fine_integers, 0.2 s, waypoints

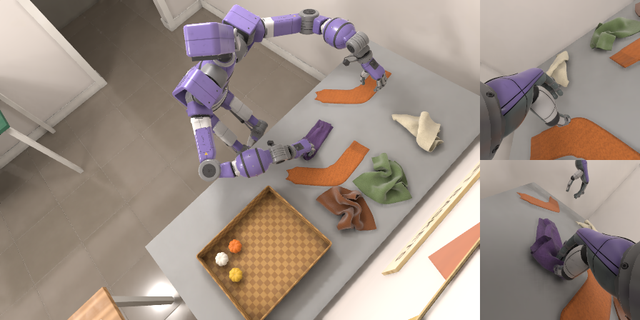R 511 -103 26, 10 18 -98, 49 84 21, 8, tips 16 38 122, 21 61 125, 4 62 125, -13 58 122. L 656 278 135, 0 1 -100, -99 16 0, 47, tips 15 -16 124, 21 -78 125, 4 -78 125, -13 -78 122. Base. Camera 776 -671 1311, -36 28 -89, 85 50 -19
51074,-10280,2646,8049,29644,3128,829,1559,3789,12236,2088,6085,12488,401,6151,12478,-1291,5804,12193,65595,27800,13542,-20353,23852,47,4696,1521,-1563,12439,2126,-7751,12528,439,-7768,12528,-1257,-7846,12181,0,0,0

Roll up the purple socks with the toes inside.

51219,-9818,3913,7777,30231,915,0,1558,4270,12122,2074,5662,12376,402,6003,12384,-1290,5778,12189,65619,27824,13529,-20355,23855,44,4741,1507,-1560,12375,2135,-7820,12536,442,-7786,12532,-1217,-7861,12206,3,-9,1
